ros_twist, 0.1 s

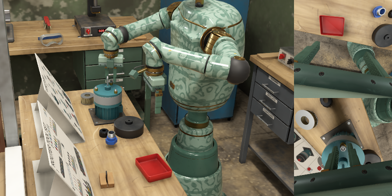R 432 -71 167, 0 0 -100, -96 28 0, 23. L 372 382 263, 0 0 -100, 0 -100 0, 110. Base. Camera 822 1706 979, -27 -85 -45, -96 29 4

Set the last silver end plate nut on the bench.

right_twist: {linear: {x: -0.006, y: 0.003, z: -0.001}, angular: {x: -0.02, y: 0.02, z: -1.88}}
right_gripper: {position: 0.023}
left_twist: {linear: {x: 0.000, y: 0.000, z: 0.000}, angular: {x: 0.00, y: 0.00, z: 0.00}}
left_gripper: {position: 0.110}
cmd_vel: {linear: {x: 0.000, y: 0.000}, angular: {z: 0.00}}
